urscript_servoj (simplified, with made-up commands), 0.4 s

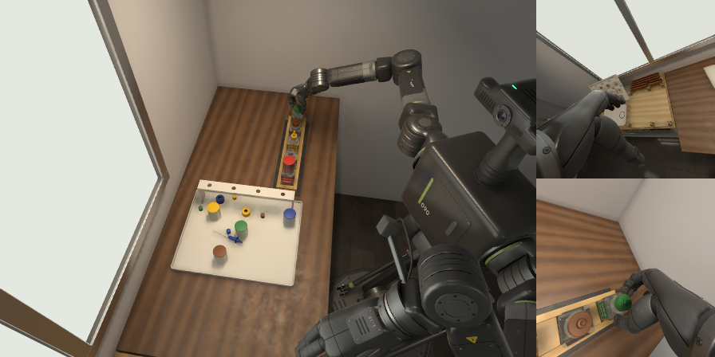R joints 90 117 -109 91 57 -50 64, 162 -761 126, -1 3 -100, 28 -96 -4, 44, tips 15 17 125, 24 76 126, 6 76 126, -10 41 65, -22 39 59. L joints 110 39 -55 87 74 -112 40, 477 234 561, 0 0 -100, -100 0 0, 96, tips 15 12 123, 21 -106 124, 4 -106 125, -13 -107 122, -28 -104 102. Torso joints 352. Base. Camera 618 339 1154, -17 -59 -79, -96 28 0
right: servoj([1.5689, 2.0507, -1.9072, 1.5800, 0.9893, -0.8715, 1.1169])
right: rq_move(139)
right: set_thumb([0.015, 0.017, 0.125])
right: set_index([0.024, 0.076, 0.126])
right: set_middle([0.006, 0.076, 0.126])
right: set_ring([-0.010, 0.041, 0.065])
right: set_little([-0.022, 0.039, 0.059])
left: servoj([1.9148, 0.6848, -0.9555, 1.5148, 1.2893, -1.9627, 0.6984])
left: rq_move(0)
left: set_thumb([0.015, 0.012, 0.123])
left: set_index([0.021, -0.106, 0.124])
left: set_middle([0.004, -0.106, 0.125])
left: set_ring([-0.013, -0.107, 0.122])
left: set_little([-0.028, -0.104, 0.102])
set_torso([0.352])
set_base([0.000, 0.000, 0.0000])

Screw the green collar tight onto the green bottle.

right: servoj([1.5013, 2.0842, -1.8958, 1.4477, 1.5768, -0.5712, 0.1608])
right: rq_move(188)
right: set_thumb([0.015, 0.027, 0.125])
right: set_index([0.024, 0.066, 0.126])
right: set_middle([0.006, 0.065, 0.126])
right: set_ring([-0.010, 0.041, 0.066])
left: servoj([1.9164, 0.6838, -0.9555, 1.5138, 1.2890, -1.9636, 0.6981])
set_base([0.000, 0.000, -0.0001])
